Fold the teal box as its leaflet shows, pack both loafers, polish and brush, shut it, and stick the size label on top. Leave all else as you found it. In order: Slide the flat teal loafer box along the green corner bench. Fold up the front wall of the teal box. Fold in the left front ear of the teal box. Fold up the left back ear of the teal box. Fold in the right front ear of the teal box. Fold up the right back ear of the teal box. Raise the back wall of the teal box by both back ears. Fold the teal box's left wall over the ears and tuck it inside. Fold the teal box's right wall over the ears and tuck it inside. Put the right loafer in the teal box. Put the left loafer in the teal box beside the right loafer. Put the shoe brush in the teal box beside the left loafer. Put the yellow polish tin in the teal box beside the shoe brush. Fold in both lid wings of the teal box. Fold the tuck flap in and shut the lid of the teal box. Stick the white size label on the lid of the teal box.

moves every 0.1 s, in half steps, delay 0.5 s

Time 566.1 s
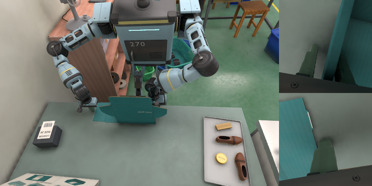C552 R394734396499600501400499508000e357647454 L504732383510594467401513507027e562637391

hold
R511502499
hold
hold
R513480497501498490500
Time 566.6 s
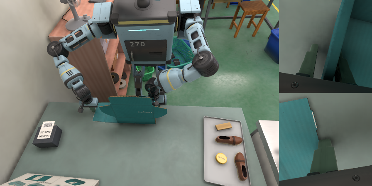C552 R395734395499600501400499508000e358647453 L504732383510594467401513507027e562637391

R516458496500498484500
R524446496500500475500
R534448496500500469514
R553454495498500468500
R567464495497498470535
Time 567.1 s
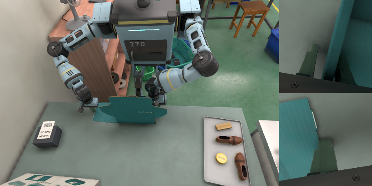C552 R396734395499600501400499508000e358647453 L505732383510594467401513507027e562637391

R581480498500498467500
R567486495500500467513
R555480496498500468500e500500500
R542476496498500475500
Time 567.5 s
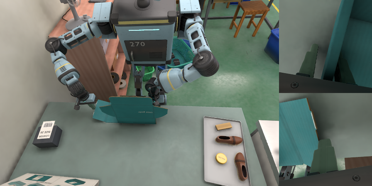C552 R399723394516599500402516508004e355644457 L505732383510594467401513507027e563637391

R524482496
R509494498
hold
L505522497
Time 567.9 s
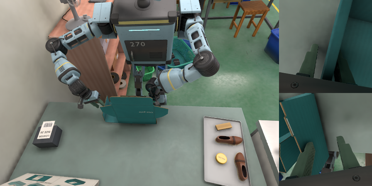C552 R413718393536593498407536507040e355645457 L505732383510594467401513507027e563637391

R501504498501500498485
R498518499
R496534501500502500476
R495546503
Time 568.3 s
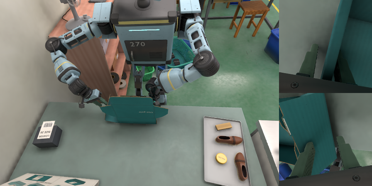C552 R419714393546589497412546507040e355644457 L505732383510594467401513507027e563637391

R493550502500500500496
R494546500
R496534499
R509504496
R524476496
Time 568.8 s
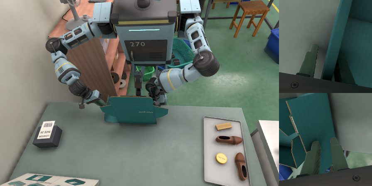C552 R418717393547588497412547507016e355645458 L505732383510594467401513507027e563637391

R541458494
R551454495
R557458494e509490471
R562466493500500500511e513492466
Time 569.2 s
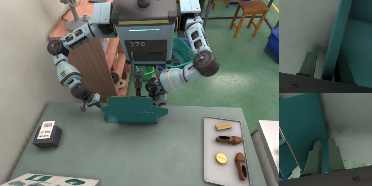C552 R417726394547588497412547507012e356649457 L505732383510594467401513507027e563637391

R566478492502500501500
R564488492501500502525
R553502493501500504500
R543514495500500506518
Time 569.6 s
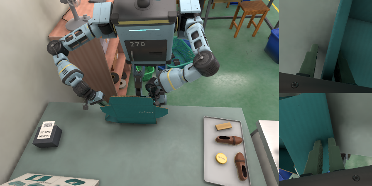C552 R423720393546588497412547507011e357647455 L505732383510594467401513507027e563637391

R536522495502498509500
R536526497502498509523
R540532496501498511500
R538540495502498515486
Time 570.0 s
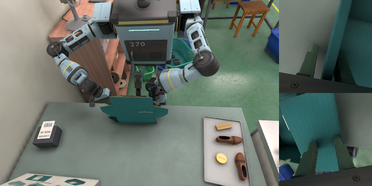C552 R436712392545589497411545508037e360646448 L505732383510594467401513507027e563637391

R534548496503498519500
R527556501503498521464
R514570502500498523500e540520465
R500502494501500498500e498500501 L500504494500500500500
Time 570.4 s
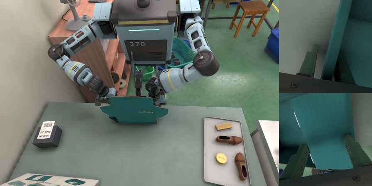C552 R442712391535594497407535509070e365646440 L505732383510594467401513507027e563637391

R500500494504500486500
R504504491499500487518 L502504492
hold
hold
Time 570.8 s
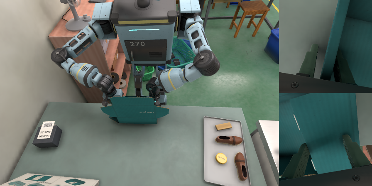C552 R445713390517599498402517509059e373646430 L506732383509594467401513507027e563637391

hold
hold
hold
hold
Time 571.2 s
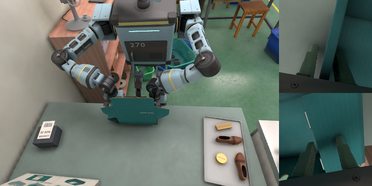C552 R445714389510599499401510509036e374646429 L506732382509595469401512508027e564636391

R484484500498500491487 L501510502
R465464499499500481478 L501514502
R444452502498500475500 L499518502
R429450502499498471479 L501520502
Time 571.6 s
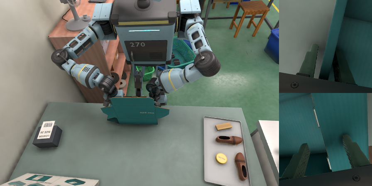C552 R445714390513599498401513509059e373646429 L506732382509594467401512507027e564636391

R417460503499498471500 L502520501
R410478504499500473484
R412508504500500477500
R421536502501500482493
